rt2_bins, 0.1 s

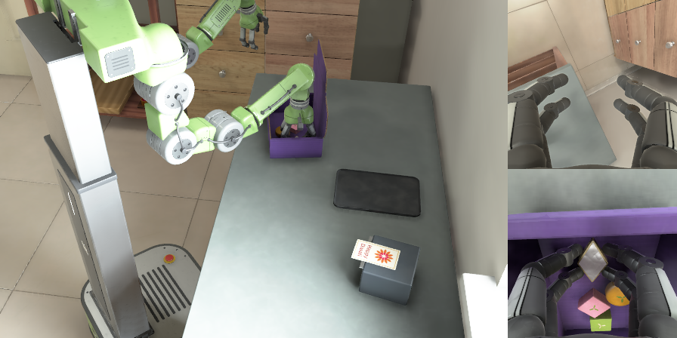R 548 -143 18, 0 1 -100, -84 54 0, 25, tips 18 -20 146, 18 21 146, -18 21 146, -18 -20 146. L 688 311 152, 33 17 -93, 83 42 37, 62, tips 18 39 147, 18 -39 146, -18 -39 146, -18 39 146. Base. Camera -381 -1313 1208, 41 63 -66, 84 -55 -1

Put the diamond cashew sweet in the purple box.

0 128 128 128 128 128 128 198 128 128 128 128 128 128 128 127 128 128 128 128 128 128 128 128 128 128 129 128 128 128 128 128 128 128 128 128 128 128 128 128 128 128
